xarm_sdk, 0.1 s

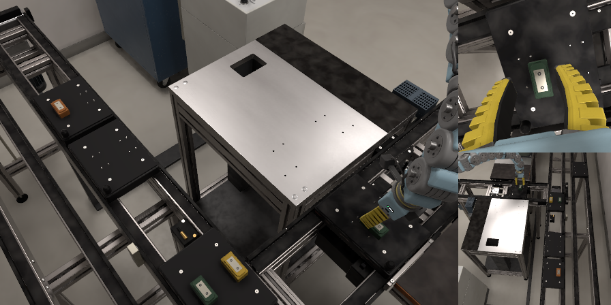R 699 57 962, -3 -28 -96, -99 11 0, 53. Base. Camera 1268 141 1800, -43 -44 -79, -70 71 -1
arm.set_servo_cartesian([698.7, 56.9, 961.7, -180.0, -16.3, -96.2])
arm.set_gripper_position(485)
base.move(0.0, 0.0, 0.0)

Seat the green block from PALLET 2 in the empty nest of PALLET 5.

arm.set_servo_cartesian([700.5, 57.2, 962.7, -179.9, -16.2, -96.2])
arm.set_gripper_position(479)
base.move(-6.5, 0.0, 0.4)
